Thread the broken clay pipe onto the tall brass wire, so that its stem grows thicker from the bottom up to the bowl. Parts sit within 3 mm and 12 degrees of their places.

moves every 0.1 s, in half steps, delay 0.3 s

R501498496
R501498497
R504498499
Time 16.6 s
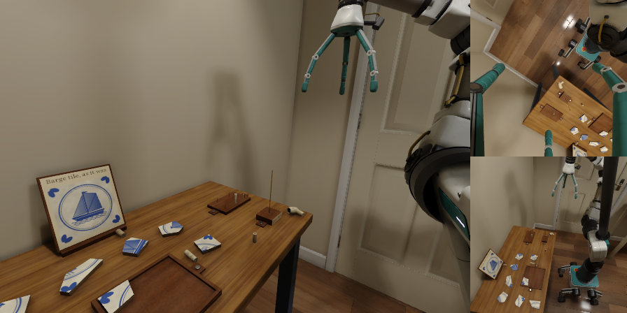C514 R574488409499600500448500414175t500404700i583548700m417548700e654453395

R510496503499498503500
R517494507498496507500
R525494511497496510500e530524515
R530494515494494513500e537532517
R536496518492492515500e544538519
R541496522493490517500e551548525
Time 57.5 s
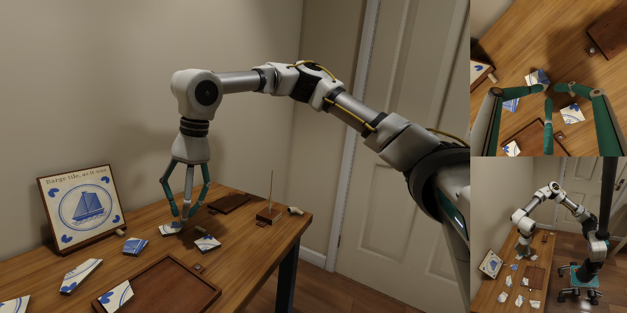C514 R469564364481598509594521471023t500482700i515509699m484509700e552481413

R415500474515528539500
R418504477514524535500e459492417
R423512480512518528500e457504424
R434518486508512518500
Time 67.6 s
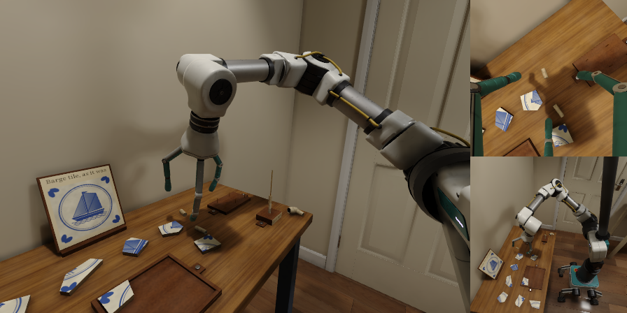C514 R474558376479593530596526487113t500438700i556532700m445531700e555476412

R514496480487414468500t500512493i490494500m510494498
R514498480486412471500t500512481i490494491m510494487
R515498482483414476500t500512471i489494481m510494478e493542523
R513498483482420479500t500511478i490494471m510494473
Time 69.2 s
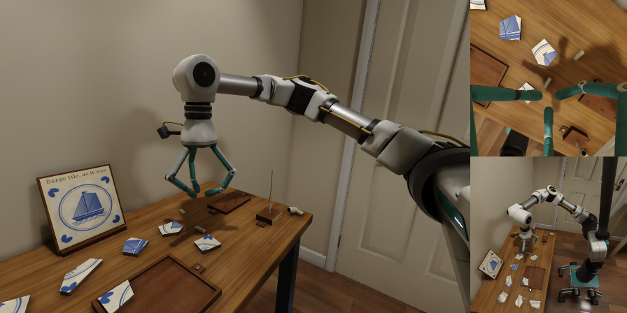C514 R480558367500600500556501583023t500483667i516509667m484509667e552492421

R501576497
R501566497
R501546497
hold
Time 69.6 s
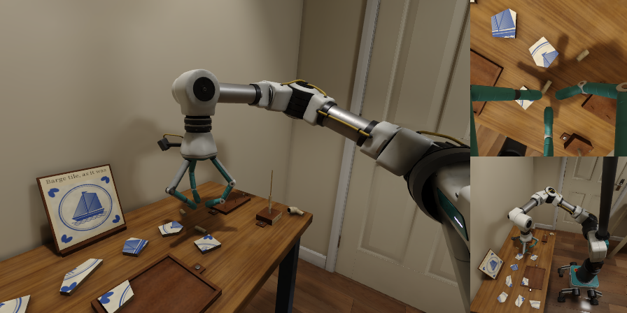C514 R480567367500600500556500583024t500482668i516510668m484509668e551495422

R501510497
hold
hold
hold
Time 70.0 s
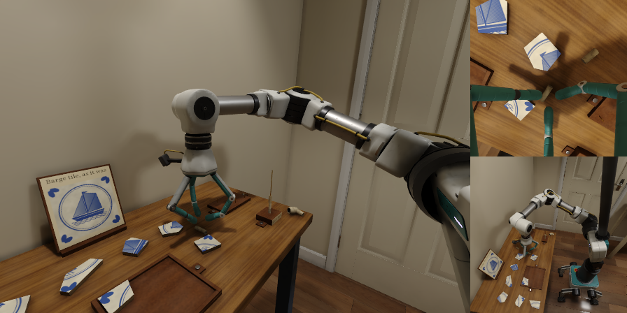C514 R480575367500600500556500583024t500482668i516510668m484509668e550499423

R501508497e497502499
R501520497500502500500
R503528495
R503528497
R501524497
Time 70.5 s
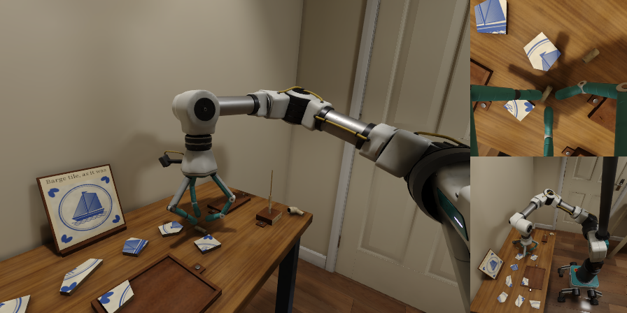C514 R480575368500600500556500583024t500482668i516510668m484509668e550500423

R501520497
hold
R501506497
hold
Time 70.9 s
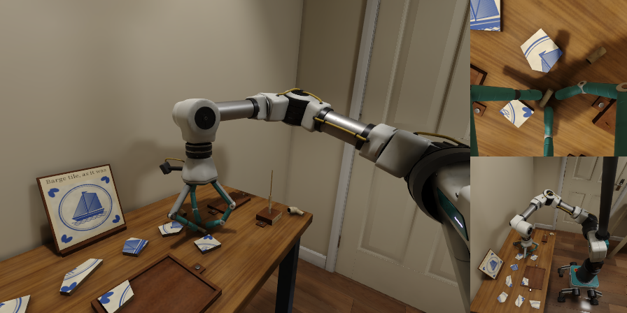C514 R481580367500600500557500582024t500482668i516510668m484509668e550501423

hold
R499498498
hold
R499500498
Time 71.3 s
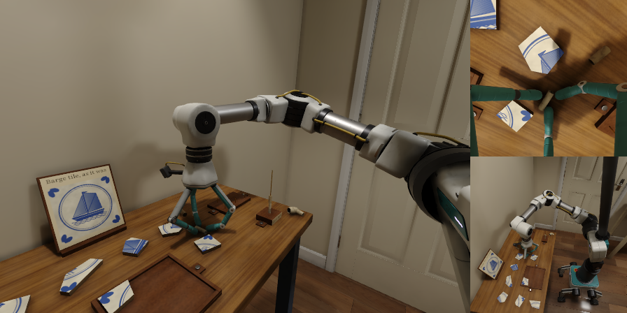C514 R481582367500600500557500582024t500482668i516510668m484509668e549502424

hold
R501502497
hold
R501502497
hold
Rt500499500
hold
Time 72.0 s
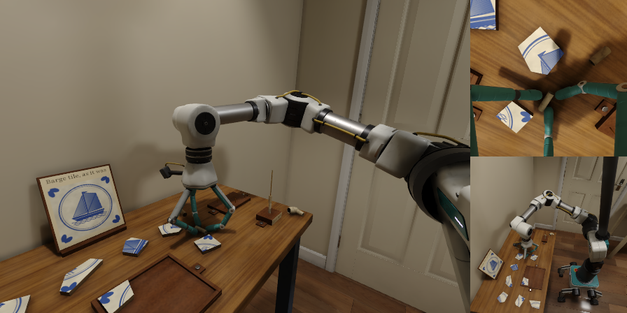C514 R480582367500600500557500582024t500482667i516510668m484509668e549502424

hold
Rt500504501i496497500m505497500
hold
Rt500504501i495497500m505497500
Rt500505500i495497499m505497499
Rt500499500m505497499
R502500499t500499500i496497500m505497500
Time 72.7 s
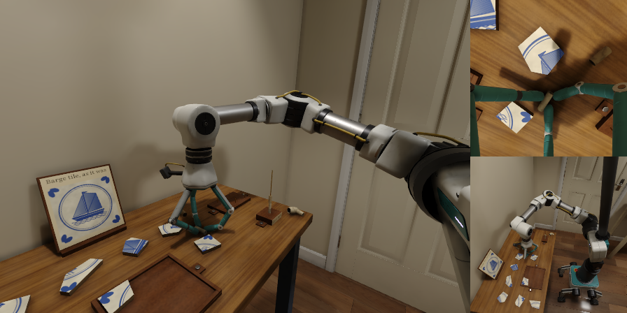C514 R480582367500600500557500582015t500485667i512507668m488507668e549502424

Ri496497500m504497500
Ri496497500m504497500
Ri495497499m504497499
Ri499499499m501498499
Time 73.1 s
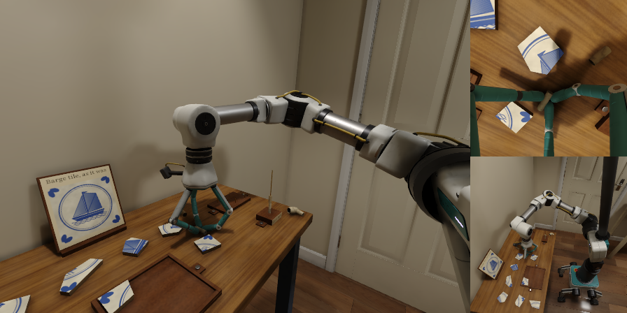C514 R481582367500600500557500582009t500485667i508505668m493505668e549502424

Rt500504498i497497497m504497497
Ri496497496m505496496
Rt500505498
hold
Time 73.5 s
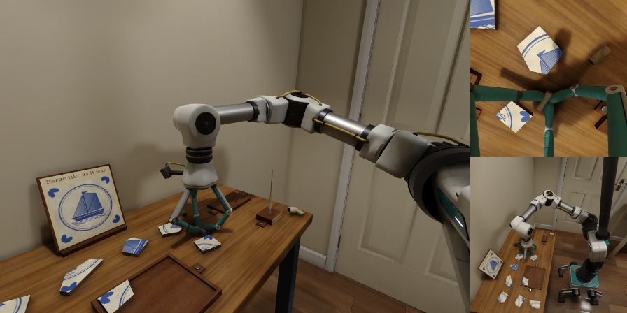C514 R481582368500600500557500582007t500485667i506504668m495504668e550502424

Ri496497498
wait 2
R501494497
R499490498
R499484498
R499476498
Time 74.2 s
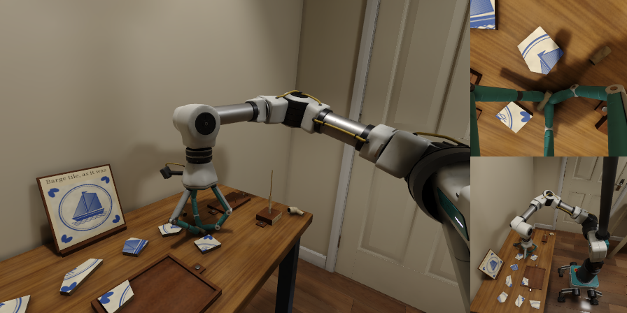C514 R481582367500600500557500582005t500486667i505504667m495504667e549502424

R501470497
R501468497
R501474497
hold
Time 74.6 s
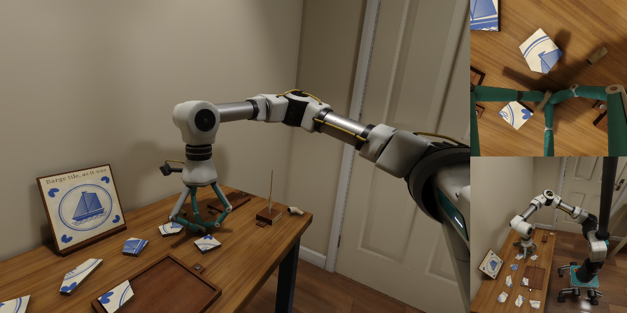C514 R481580367500600500557500582005t500486667i505504667m495504667e550501424

hold
hold
hold
R501480496
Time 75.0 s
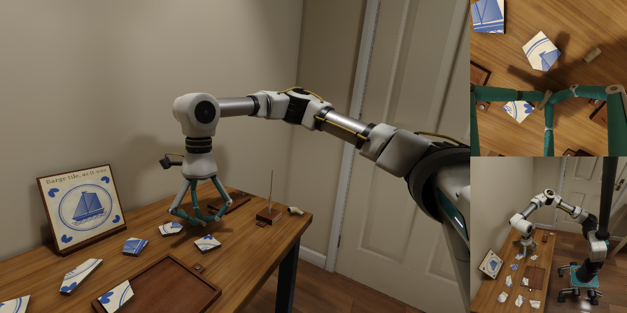C514 R481576367500600500557500582005t500486667i505504667m495504667e550500423

R501460497500498500500
R509430501494492502500
R519410506486484509500
R534412514475468519500
R544424519463452529500
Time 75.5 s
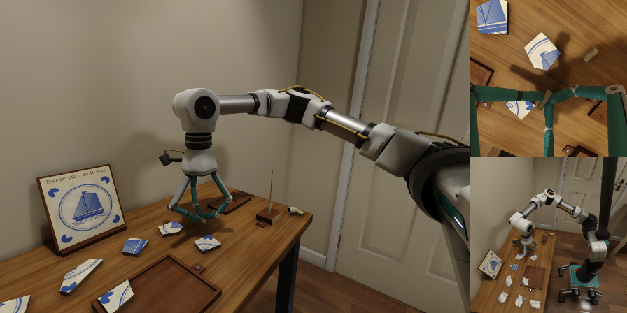C514 R481573367500600500557500582005t500486667i505504667m495504667e550499423

R552438522457440540500e624558604
R556446523455436547500
R559448524457438555500
R558450522460440558500
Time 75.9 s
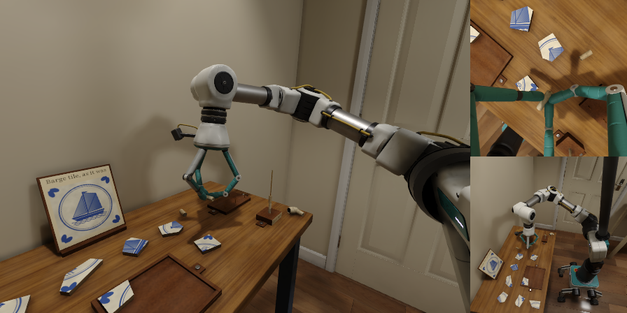C514 R485560369490598485540518590005t500486667i505504667m495504667e560498431

R558452522464442563500
R558452522467446566500
R558454522469450570500
R556454521470454574500
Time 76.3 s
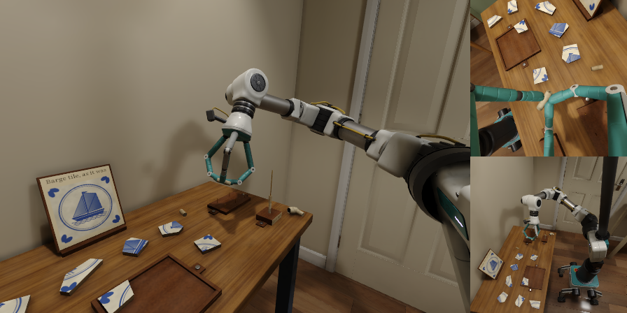C514 R493551371473586456498545589005t500486667i505504667m495504667e583511447

R556456521473458577500
R555456519475462580500e635576499
R554456517476468584500
R554458517477472588500
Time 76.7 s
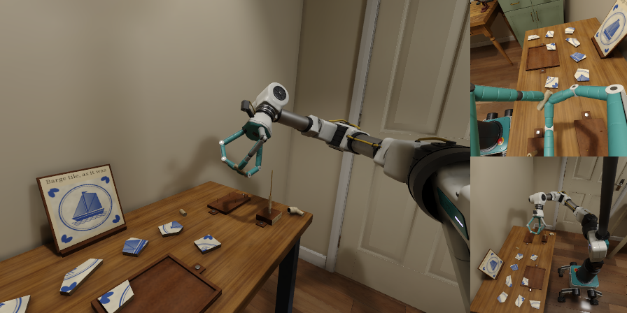C514 R501542373459563434455550574005t500486667i505504667m495504667e605527453

R552462516480478589500
R549470515480484585500
R540482512486492566500
R530494509491496543500
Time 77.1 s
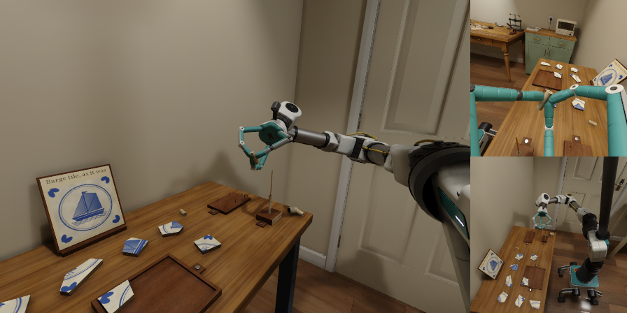C514 R510533375451531419424529558005t500485667i505504667m495504667e626539453

R522502503496498525500e533528487
R521506499496498518500e518552485
R522514503e518566483
R525524506496500508500e523558480
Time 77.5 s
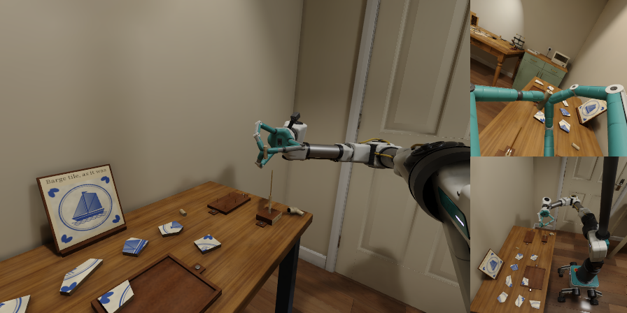C514 R516529378448507415415505552005t500485667i505504667m495504667e641543449

R523526507e525544481
R518520502e521524487
R509510501e510514492
hold
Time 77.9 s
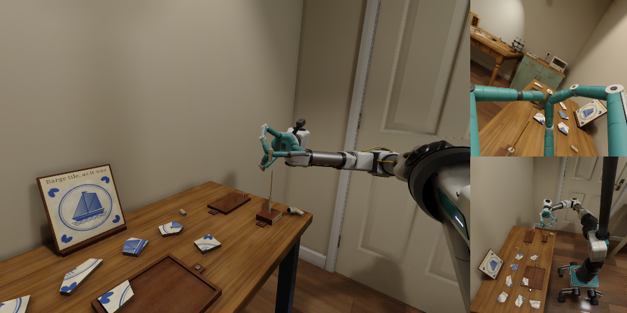C514 R520531379448502415415501552005t500485667i505504667m495504667e644551447

hold
hold
hold
R501498496502500499500
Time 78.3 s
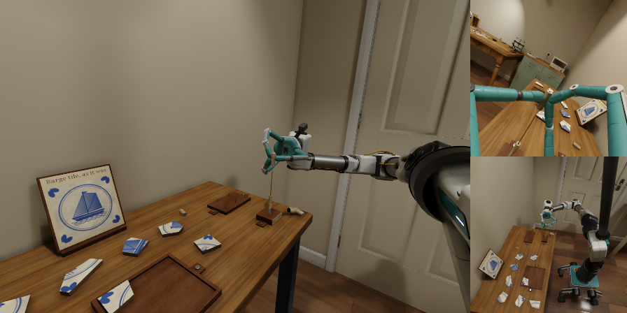C514 R522533379448502415415501552005t500485667i505504667m495504667e647554445

R501500496
R501504497
R499508498e497516497
R500512500
R499514498
R499512498e498522494
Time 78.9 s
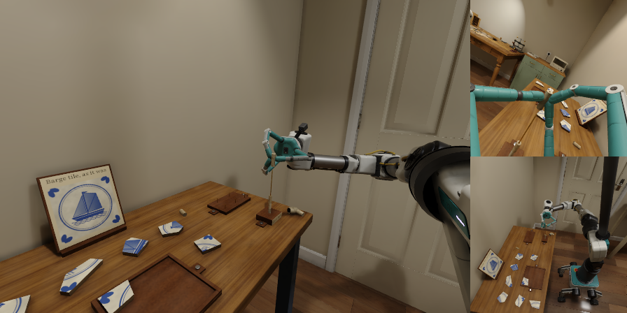C514 R522534379448502415415500552005t500485667i505504667m495504667e647554445

R501510497e496526493
R499508498e496530493
R499510496e496528493
R501508496e496528493
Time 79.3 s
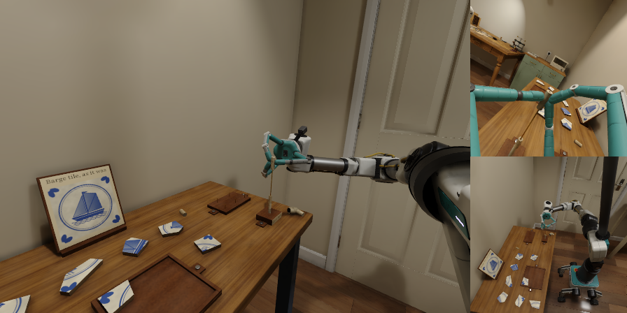C514 R522536380448502415415500552005t500485667i505504667m495504667e647556444

R501508496e497526492
Re498520494
hold
hold
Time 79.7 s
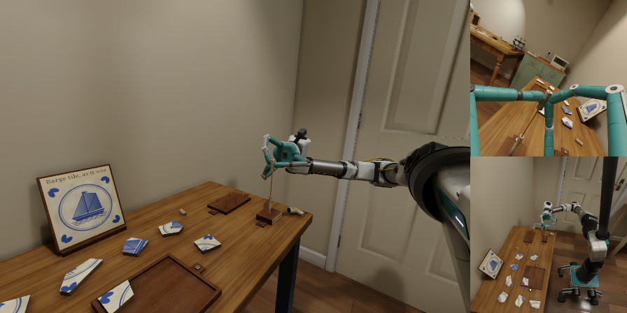C514 R521538379448502415415501552005t500485667i505504667m495504667e646560443

hold
R501512497e499522492
R500528500e497542484
R500544500e496560476
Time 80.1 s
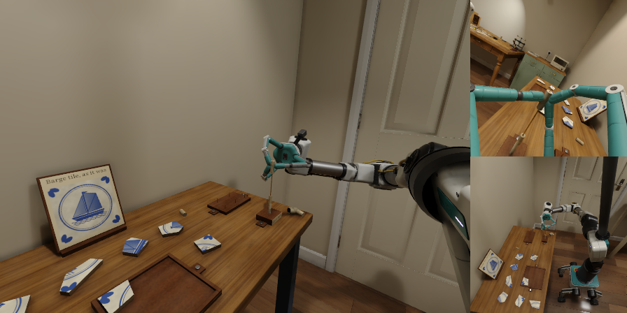C514 R521539380448502415415500552005t500485667i505504667m495504667e645563443

R500552500e494568470
R501556497e495572466
R501556497e494570464
R501550497e495562466
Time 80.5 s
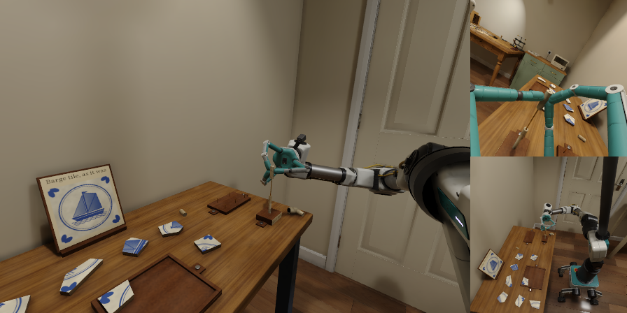C514 R521543380448502415415501552005t500485667i505504667m495504667e645567441

R501540496t500504498e495548472
R501524496t500502498i500499498m501499498
Rt500499499i506502500m494502499
R501502497t500497500i510505501m490505500
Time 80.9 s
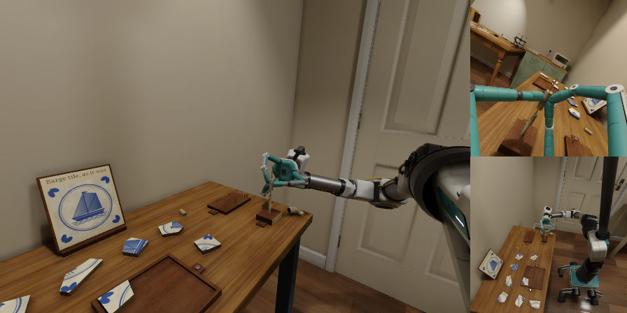C514 R521552380448502415415500552005t500485667i505504667m495504667e644578436

Ri509505502m490505501
Ri505503501
hold
hold
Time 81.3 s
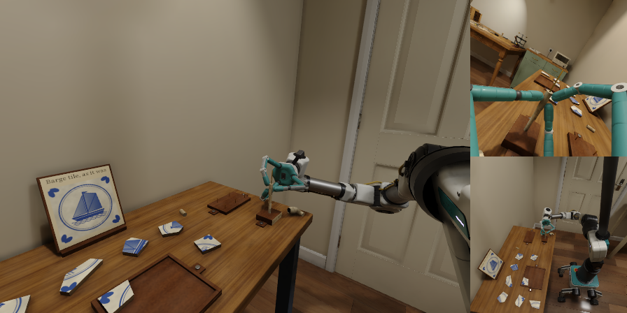C514 R522555380448502415415501552018t500483667i513507667m488507667e644582433

hold
Rm501500500
hold
R499496498
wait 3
R510494509e499514492
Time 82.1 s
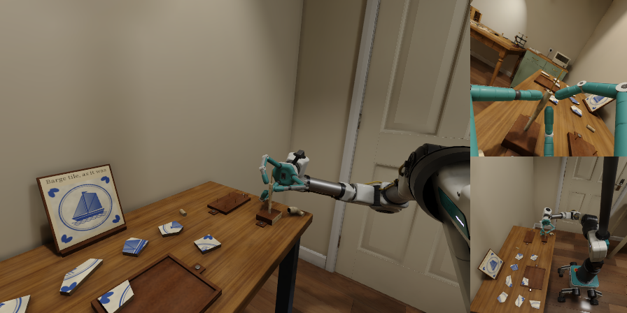C514 R521555380448502415415500552023t500482667i516509668m485509667e644582434

R517490524501500502500e501524485
R526488538e501530478
R529486543e499532477
R529486541e494534477
R526488538e488534479
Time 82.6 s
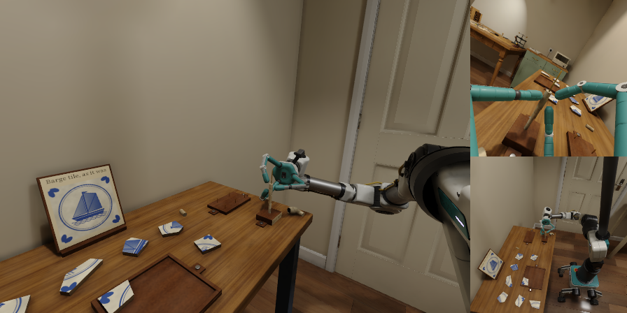C514 R522554381448502415415500552023t500482667i516509668m485509667e644583433

R517492524e489524485
R510494511e493514492
hold
hold
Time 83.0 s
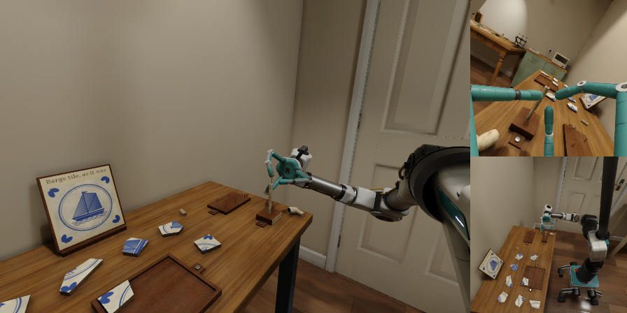C514 R527552389448502415415500552023t500482667i516509668m485509667e644588429

hold
R500474500t500498500i501501499m498501500e477512499
R497450505501500497500i501501499e463504510
R484428508502500487500i501500500
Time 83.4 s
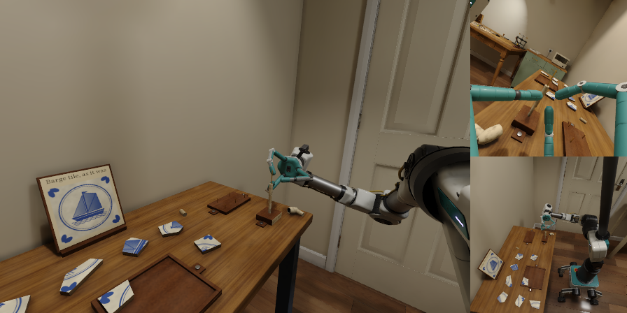C514 R528552390448502415415500552023t500482667i516509668m485509667e643590428

R469424508503502472500
R456440502506504449500
R449462498509508434500
R444486496512514422500
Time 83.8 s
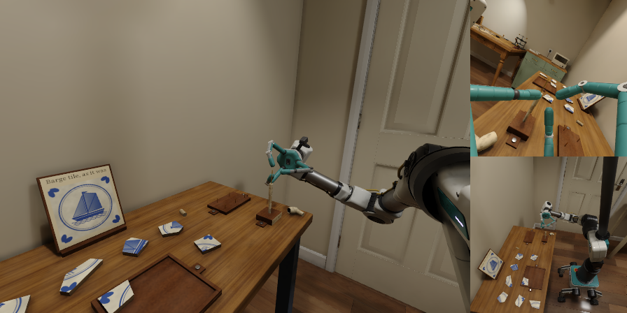C514 R527545391448504415415503552026t500480667i517510667m483510667e639590430

R439500493513520420500
R434508493515526419500
R432508492515530419500
R431510490517536420500
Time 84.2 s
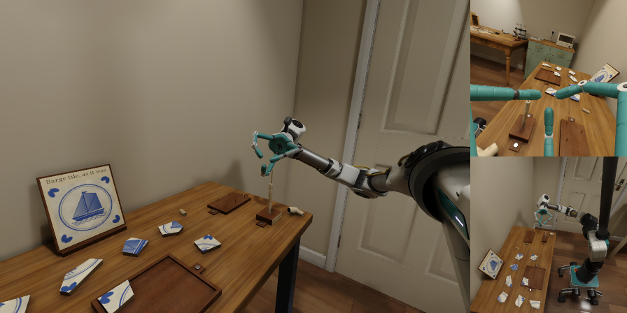C514 R518541392451527417423530556026t500480667i517509667m483510667e631571443

R428510488518540422500
R428510486521544425500
R427510485522548429500e374416501
R427510485523552431500e377410491
